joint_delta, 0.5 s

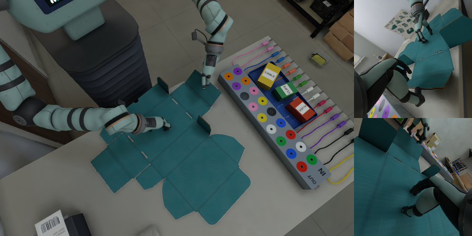R joints 26 19 -34 95 62 -80 5, 431 -34 15, 1 0 -100, 51 86 0, 40, tips 12 13 105, 17 65 105, 4 68 105. L joints 10 41 -16 109 81 -69 -8, 419 214 52, 10 -12 -99, -62 77 -16, 27, tips 14 -13 90, 13 -68 92, 5 -36 62. Torso joints 345. Base. Camera 638 -114 697, -26 22 -94, 66 75 0

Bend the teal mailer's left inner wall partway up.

R493497496485491517484515t502491500i501509500m499504501 L438465551417573589285502t500502500i500500500m500501500 T499
